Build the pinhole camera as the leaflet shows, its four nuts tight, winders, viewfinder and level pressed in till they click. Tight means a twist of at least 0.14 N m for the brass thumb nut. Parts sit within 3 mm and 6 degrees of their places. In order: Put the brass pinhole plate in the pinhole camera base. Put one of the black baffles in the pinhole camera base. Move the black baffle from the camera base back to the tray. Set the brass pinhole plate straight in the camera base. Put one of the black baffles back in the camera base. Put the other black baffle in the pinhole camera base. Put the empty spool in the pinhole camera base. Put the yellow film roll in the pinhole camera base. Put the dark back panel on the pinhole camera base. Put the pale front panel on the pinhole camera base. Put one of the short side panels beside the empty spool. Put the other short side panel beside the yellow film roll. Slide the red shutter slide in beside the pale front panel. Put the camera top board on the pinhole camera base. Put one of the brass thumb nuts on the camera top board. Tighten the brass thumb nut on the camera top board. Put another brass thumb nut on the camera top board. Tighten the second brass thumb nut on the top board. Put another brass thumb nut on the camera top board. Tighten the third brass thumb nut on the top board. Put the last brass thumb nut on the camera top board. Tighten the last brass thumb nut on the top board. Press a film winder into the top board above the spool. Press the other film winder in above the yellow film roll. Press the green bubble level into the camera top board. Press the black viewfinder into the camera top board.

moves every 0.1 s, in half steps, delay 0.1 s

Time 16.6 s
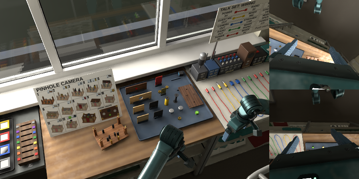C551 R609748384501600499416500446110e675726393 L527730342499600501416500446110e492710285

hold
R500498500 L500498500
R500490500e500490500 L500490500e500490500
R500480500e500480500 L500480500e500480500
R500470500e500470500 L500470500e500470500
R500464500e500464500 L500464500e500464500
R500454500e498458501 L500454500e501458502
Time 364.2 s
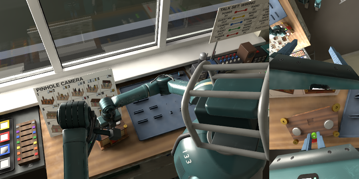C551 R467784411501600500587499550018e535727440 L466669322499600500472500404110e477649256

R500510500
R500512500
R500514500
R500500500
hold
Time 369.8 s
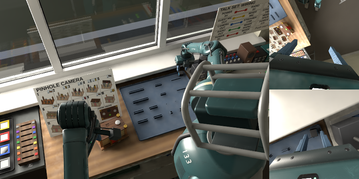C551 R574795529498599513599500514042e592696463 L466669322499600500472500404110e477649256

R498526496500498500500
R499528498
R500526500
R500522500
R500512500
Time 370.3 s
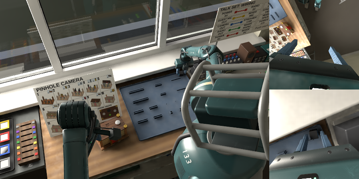C551 R574801528498599513599500515042e590702462 L466669322499600500472500404110e477649256

hold
hold
R500500500502500499460
R500500500502500499460
R500500500500500500460
R500500500500500500467
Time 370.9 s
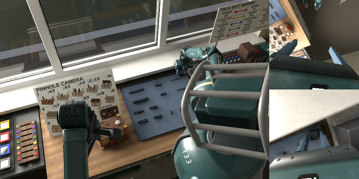C551 R574802528498599514599500515033e589703462 L466669322499600500472500404110e477649256

hold
hold
hold
hold
R496482495498498501500
R485464487498492501500
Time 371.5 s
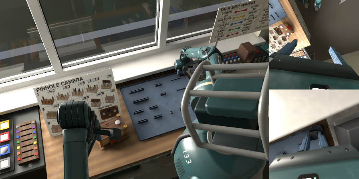C551 R574802528498599514599500515027e589703462 L466669322499600500472500404110e477649256

R463458464500482500500
R439464440500470500500
R426468427500464500500
R421472425498462501500
R420476423498460501500
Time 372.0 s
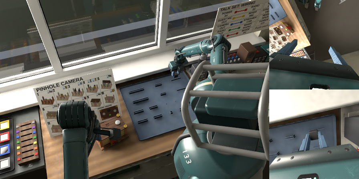C551 R560792515495599513593499538027e594687463 L466669322499600500472500404110e477649256

R418476424498460501500
R420476423499460503500
R421478422498462501500
R420480423500460500500
R420480423500460500500
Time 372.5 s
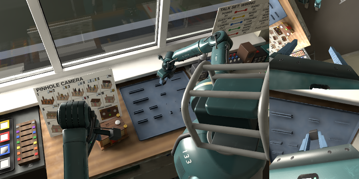C551 R539786494491599510573500569027e595682463 L466669322499600500472500404110e477649256

R422482424498462501500
R420482423498462501500
R420482423500460500500
R421482422500460500500
R422484424500462500500e461548501
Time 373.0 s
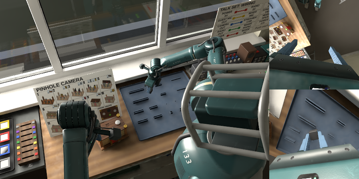C551 R517781474488599506543500590027e591691464 L466669322499600500472500404110e477649256

R421486422500462500500e453552498
R421484422501460502500
R421486422500460500500
R421486422500460500500
R421488422500460500500
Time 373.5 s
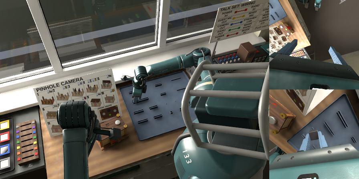C551 R496777454487599501508500600027e578705463 L466669322499600500472500404110e477648256

R422490424500462500500
R422492424500462500500
R423494421501460502500
R423496421501460502500
R426502427500462500500
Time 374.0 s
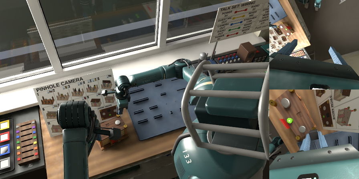C551 R473775431487599495467500595027e552718454 L466669322499600500472500404110e477648256

R431508433500466500500
R453518451501476502500
R474526472501488502500
R490520489
R497508499500498500500
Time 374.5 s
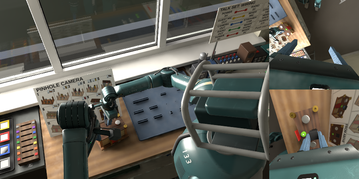C551 R462779420489599493450500587027e540721446 L466669322499600500472500404110e477648256

R500502500
hold
hold
R500504500
R498508501
R498510501499500498500
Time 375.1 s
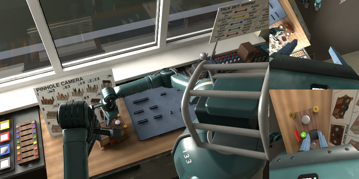C551 R462780420488599493450500586027e539722446 L466669322499600500472500404110e477648256

R500510500
R500510500
R500510500
R500510500
R500510500
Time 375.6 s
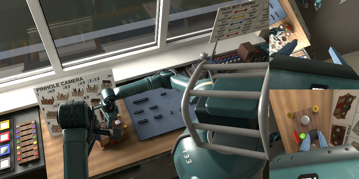C551 R462783420489599493450501586027e539723445 L466669322499600500472500404110e477648256

R500512500
R500514500500500500500
R500500500
hold
hold
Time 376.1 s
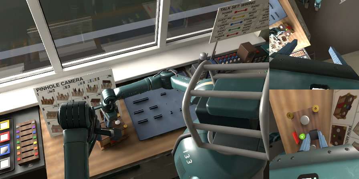C551 R462783420489599493450501586027e539723445 L466669322499600500472500404110e477648256

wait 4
R500498500
hold
hold
R500498500500500500514
R500498500500500500507
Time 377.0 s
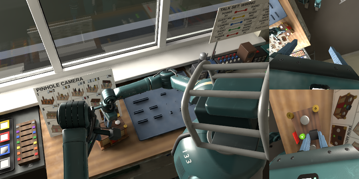C551 R462783420489599493450501586027e539723445 L466669322499600500472500404110e477648256

hold
hold
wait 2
R500482500
R500460500500500500540
R500438500500500500540
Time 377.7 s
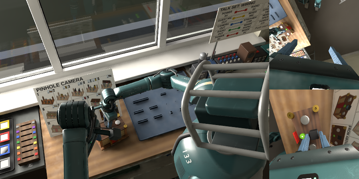C551 R462782420489599493450501586034e539722445 L466669322499600500472500404110e477648256

R503426501500500500540
R502416499500500500537
R500414500
R500432500
R500454500
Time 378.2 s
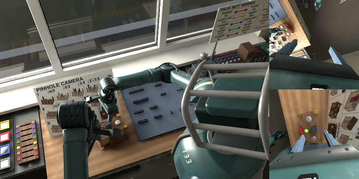C551 R462762420488599493450500586070e538715449 L466669322499600500472500404110e477648256

R500478500
hold
hold
hold
hold
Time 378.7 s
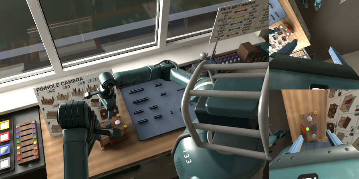C551 R462755420489599493450501586080e537713449 L466669322499600500472500404110e477648256

hold
hold
hold
hold
hold
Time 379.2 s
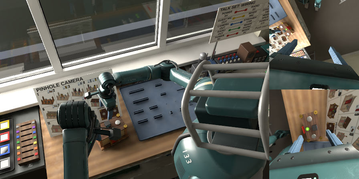C551 R462755420489599493450501586080e537713449 L466669322499600500472500404110e477648256

done
